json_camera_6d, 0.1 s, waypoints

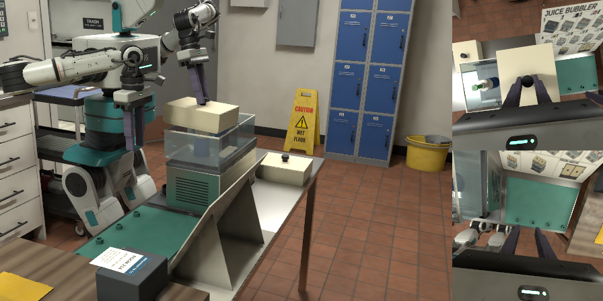R -269 -19 1334, -2 95 32, -38 28 -88, 40. L -76 -169 1491, 22 96 16, -39 24 -89, 31. Base. Camera 687, 3 -95 -32
{"right": {"position": [-0.269, -0.019, 1.334], "rotation": [0.924, 0.141, -0.355, -0.381, 0.283, -0.880], "gripper": 0.040}, "left": {"position": [-0.076, -0.169, 1.491], "rotation": [0.893, -0.133, -0.429, -0.391, 0.242, -0.888], "gripper": 0.031}, "base": [0.000, 0.000, 0.000]}

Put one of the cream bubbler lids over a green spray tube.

{"right": {"position": [-0.269, -0.020, 1.334], "rotation": [0.924, 0.143, -0.354, -0.381, 0.286, -0.879], "gripper": 0.040}, "left": {"position": [-0.073, -0.160, 1.496], "rotation": [0.893, -0.133, -0.429, -0.391, 0.242, -0.888], "gripper": 0.010}, "base": [0.000, 0.000, 0.000]}
